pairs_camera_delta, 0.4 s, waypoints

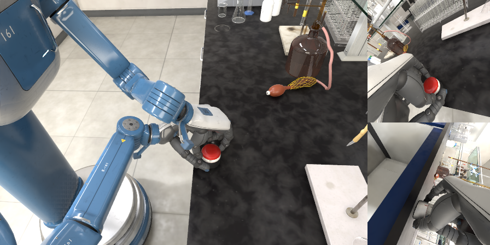R 96 90 813, 85 53 -2, 43 -67 60, 100, tips 35 6 177, 32 85 181, 5 169 175, -19 167 168, -43 156 140. L 89 89 784, 6 69 73, -90 35 -25, 35, tips 14 -27 176, 22 -102 178, 9 -64 89, -14 -61 79, -31 -59 72. Camera 694, -6 -69 -73

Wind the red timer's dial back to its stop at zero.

R: position x=+1 y=+0 z=+0 rotation rx=+0.2 ry=+0.2 rz=+1.1 grip=-15 thumb thumb_x=-1 thumb_y=+8 thumb_z=+0 index index_x=-1 index_y=-5 index_z=-1 middle middle_x=+0 middle_y=-1 middle_z=+0 ring ring_x=+0 ring_y=+0 ring_z=+0 little little_x=+0 little_y=-1 little_z=+0 | L: position x=-1 y=+4 z=+3 rotation rx=-0.5 ry=-3.4 rz=-3.7 grip=-15 thumb thumb_x=+13 thumb_y=-31 thumb_z=-6 index index_x=+3 index_y=+29 index_z=-8 middle middle_x=+0 middle_y=+0 middle_z=+0 ring ring_x=-1 ring_y=+0 ring_z=+0 little little_x=+1 little_y=+0 little_z=+0
